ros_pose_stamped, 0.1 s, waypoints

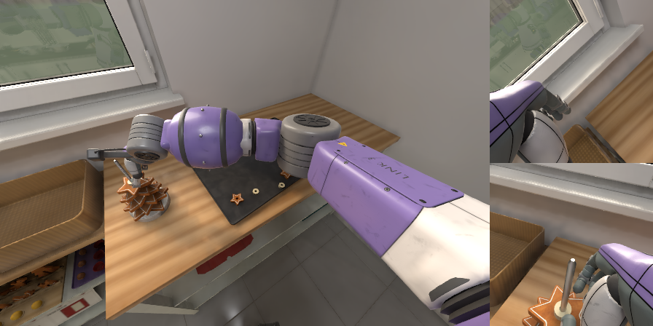R 464 267 142, -17 37 -91, 91 42 0, 18, tips 17 24 106, 17 70 108, 6 43 73, -10 41 65. L 441 448 345, 0 -1 -100, -99 -17 0, 96, tips 15 12 123, 21 -106 124, 4 -106 125, -13 -107 122. Base. Camera 141 -10 508, 68 -9 -73, -13 -99 0
right_pose: {position: {x: 0.4643, y: 0.2669, z: 0.1417}, orientation: {x: -0.526, y: -0.824, z: -0.114, w: 0.177}}
right_gripper: {position: 0.0179}
right_thumb: {thumb_x: 0.0171, thumb_y: 0.0238, thumb_z: 0.1065}
right_index: {index_x: 0.0171, index_y: 0.0699, index_z: 0.1077}
right_middle: {middle_x: 0.0063, middle_y: 0.0435, middle_z: 0.0735}
right_ring: {ring_x: -0.0100, ring_y: 0.0405, ring_z: 0.0654}
left_pose: {position: {x: 0.4406, y: 0.4477, z: 0.3450}, orientation: {x: 0.765, y: -0.644, z: 0.003, w: 0.002}}
left_gripper: {position: 0.0960}
left_thumb: {thumb_x: 0.0151, thumb_y: 0.0120, thumb_z: 0.1231}
left_index: {index_x: 0.0211, index_y: -0.1057, index_z: 0.1242}
left_middle: {middle_x: 0.0040, middle_y: -0.1062, middle_z: 0.1253}
left_ring: {ring_x: -0.0125, ring_y: -0.1069, ring_z: 0.1215}
base: {forward: 0.0000, left: 0.0000, turn_left: 0.000}

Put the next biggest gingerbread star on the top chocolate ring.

right_pose: {position: {x: 0.4795, y: 0.2272, z: 0.1541}, orientation: {x: -0.527, y: -0.824, z: -0.113, w: 0.175}}
right_gripper: {position: 0.0182}
right_thumb: {thumb_x: 0.0166, thumb_y: 0.0218, thumb_z: 0.1065}
right_index: {index_x: 0.0166, index_y: 0.0718, index_z: 0.1074}
right_middle: {middle_x: 0.0063, middle_y: 0.0435, middle_z: 0.0736}
right_ring: {ring_x: -0.0100, ring_y: 0.0404, ring_z: 0.0652}
left_pose: {position: {x: 0.4403, y: 0.4476, z: 0.3451}, orientation: {x: 0.765, y: -0.643, z: 0.002, w: 0.002}}
